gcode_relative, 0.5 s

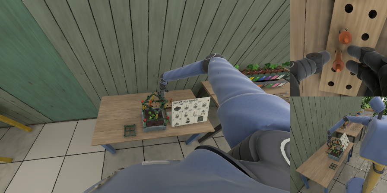R 827 -382 85, 1 0 -100, -100 1 -1, 28, tips 0 -26 176, 15 24 178, -15 25 178. Base. Camera 135 -25 1037, 63 -15 -76, -23 -97 0

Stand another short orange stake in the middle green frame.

G91 G1 X-0.5 Y-0.3 Z-0.4 A0.0 B0.0 C0.0 S10.9
M100 (thumb) 0.0 12.0 0.0
M100 (middle) 0.0 -12.9 0.6
